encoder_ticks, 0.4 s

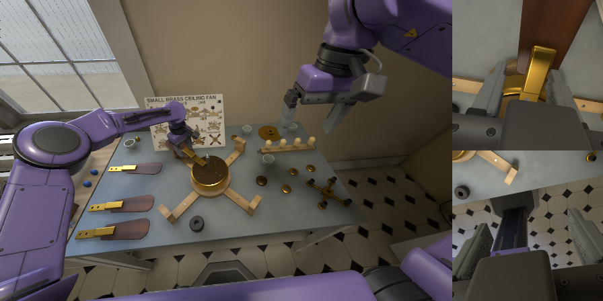R joints 150 51 71 106 6 -137 108, 373 -204 460, 0 0 -100, 0 -100 0, 94. L joints 112 14 43 64 -27 -79 102, 624 146 142, 0 0 -100, 74 -68 0, 51. Torso joints 761. Base. Camera 129 -8 675, 66 -6 -75, -9 -100 0
3754,2625,2860,3259,2112,489,3279,94,3322,2206,2540,2771,1742,1146,3207,51,761,0,0,2048

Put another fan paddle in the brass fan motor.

3754,2626,2860,3259,2112,488,3279,94,3474,2400,2436,3082,1638,1258,3322,51,761,0,0,2048
